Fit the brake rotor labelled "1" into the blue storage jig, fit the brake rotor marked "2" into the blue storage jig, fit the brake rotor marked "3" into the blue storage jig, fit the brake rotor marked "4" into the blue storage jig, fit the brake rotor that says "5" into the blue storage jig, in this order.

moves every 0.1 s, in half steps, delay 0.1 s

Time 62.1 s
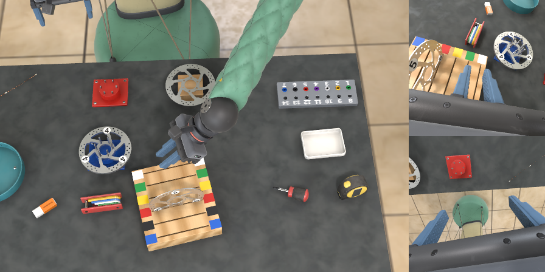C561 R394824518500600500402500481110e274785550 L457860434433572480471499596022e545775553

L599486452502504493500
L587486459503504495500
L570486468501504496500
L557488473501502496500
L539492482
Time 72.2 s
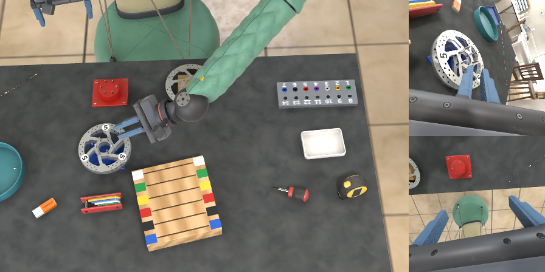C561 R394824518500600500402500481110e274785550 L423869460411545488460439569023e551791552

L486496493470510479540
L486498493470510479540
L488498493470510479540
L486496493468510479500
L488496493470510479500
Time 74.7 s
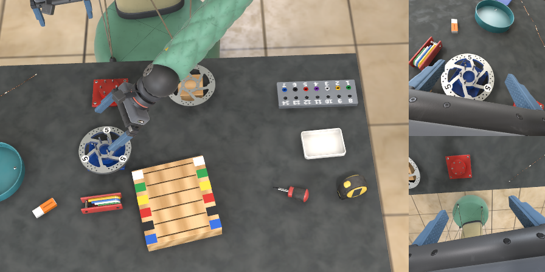C561 R394824518500600500402500481110e274785549 L417860460429564472463500593110e536761553

L517444551
L515456542
L509470529
L507480519
L504488509
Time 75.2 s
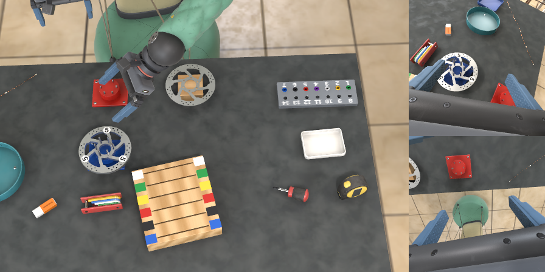C561 R394824518500600500402500481110e274785549 L421847471429564472464500593110e541748561

hold
hold
hold
hold
hold
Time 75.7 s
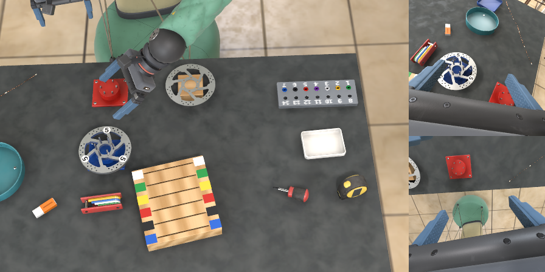C561 R394824518500600500402500481110e274785549 L421845472429565472464500593110e542747562

hold
hold
hold
hold
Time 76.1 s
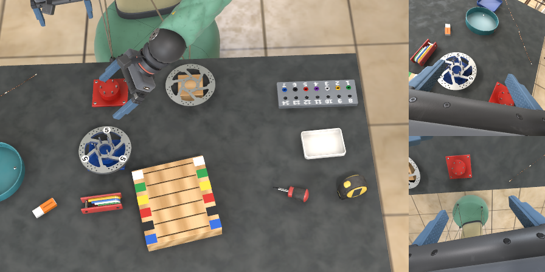C561 R394824518500600500402500481110e274785549 L421845472429565472464500593110e542747562

hold
hold
L501496504
done
